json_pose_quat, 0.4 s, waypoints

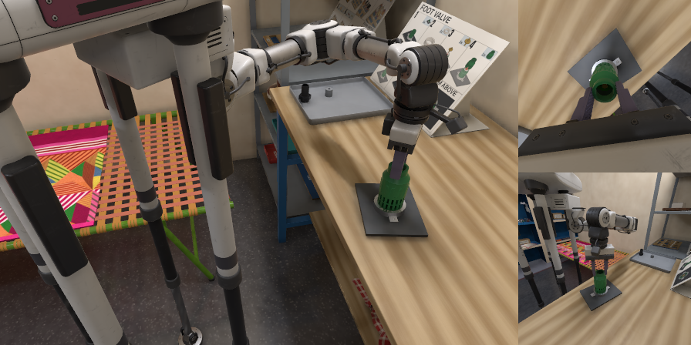R 450 -352 127, 0 0 -100, -96 -27 0, 40. Base. Camera -198 -593 621, 55 56 -62, 69 -72 -4
{"arm": {"position": [0.450, -0.352, 0.127], "rotation": [0.002, 0.797, -0.604, 0.001], "gripper": 0.040}, "base": [0.000, 0.000, 0.000]}

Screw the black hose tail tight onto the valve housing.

{"arm": {"position": [0.451, -0.352, 0.129], "rotation": [0.005, 0.795, -0.606, -0.002], "gripper": 0.053}}
